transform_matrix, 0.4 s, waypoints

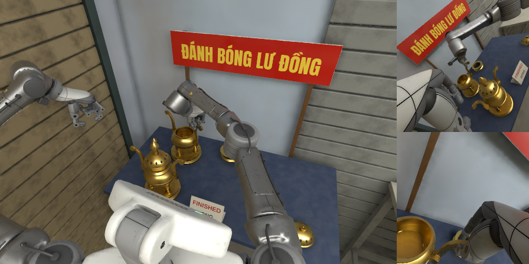R 819 -37 243, 4 -4 -100, 72 -69 6, 0, tips 17 40 134, 18 62 135, 7 49 68, -11 47 60. L 566 321 461, 0 0 -100, -64 77 0, 15, tips 16 -28 122, 18 -73 123, 7 -47 80, -11 -43 71. Base. Camera -103 -86 944, 78 3 -62, 2 -100 -3
right matrix: 0.691 0.721 0.044 0.819 0.723 -0.690 -0.039 -0.037 0.002 0.058 -0.998 0.243; gripper: 0.000; thumb: 0.017 0.040 0.134; index: 0.018 0.062 0.135; middle: 0.007 0.049 0.068; ring: -0.011 0.047 0.060
left matrix: -0.766 -0.642 -0.004 0.566 -0.642 0.766 0.000 0.321 0.003 0.003 -1.000 0.461; gripper: 0.015; thumb: 0.016 -0.028 0.122; index: 0.018 -0.073 0.123; middle: 0.007 -0.047 0.080; ring: -0.011 -0.043 0.071
base: 0.000 0.000 0.000

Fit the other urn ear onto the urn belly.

right matrix: 0.685 0.728 0.035 0.819 0.728 -0.684 -0.036 -0.037 -0.002 0.050 -0.999 0.233; thumb: 0.018 0.043 0.133; index: 0.019 0.059 0.134; middle: 0.007 0.048 0.068; ring: -0.011 0.046 0.060
left matrix: -0.765 -0.644 -0.005 0.566 -0.644 0.765 0.000 0.321 0.004 0.003 -1.000 0.461; thumb: 0.016 -0.029 0.122; index: 0.017 -0.072 0.123
